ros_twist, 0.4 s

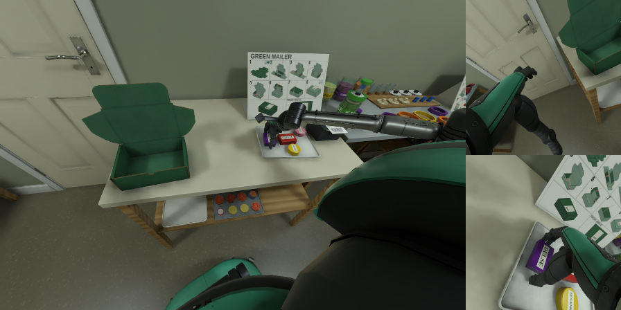R 477 -462 24, 1 -2 -100, 88 -48 2, 81, tips 15 -2 124, 23 94 125, 6 95 125, -10 40 66, -21 39 60. L 433 328 172, 13 -16 -98, -97 19 -17, 96, tips 16 36 106, 21 -130 107, 4 -130 108, -13 -131 105, -31 -125 83. Base. Head -30 42. Camera 130 -42 483, 55 -37 -75, -50 -87 7

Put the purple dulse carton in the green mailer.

right_twist: {linear: {x: 0.001, y: -0.001, z: -0.005}, angular: {x: 0.00, y: 0.00, z: 0.00}}
right_gripper: {position: 0.066}
right_thumb: {thumb_x: 0.000, thumb_y: 0.016, thumb_z: 0.000}
right_index: {index_x: 0.000, index_y: -0.019, index_z: 0.000}
right_middle: {middle_x: 0.000, middle_y: -0.015, middle_z: 0.000}
right_ring: {ring_x: 0.000, ring_y: 0.000, ring_z: 0.000}
right_little: {little_x: 0.000, little_y: 0.000, little_z: 0.000}
left_twist: {linear: {x: 0.000, y: 0.000, z: 0.000}, angular: {x: 0.00, y: 0.00, z: 0.00}}
left_gripper: {position: 0.096}
left_thumb: {thumb_x: 0.000, thumb_y: 0.000, thumb_z: 0.000}
left_index: {index_x: 0.000, index_y: 0.000, index_z: 0.000}
left_middle: {middle_x: 0.000, middle_y: 0.000, middle_z: 0.000}
left_ring: {ring_x: 0.000, ring_y: 0.000, ring_z: 0.000}
left_little: {little_x: 0.000, little_y: 0.000, little_z: 0.000}
cmd_vel: {linear: {x: 0.000, y: 0.000}, angular: {z: 0.000}}
head: {pan: 0.00, tilt: 0.00}
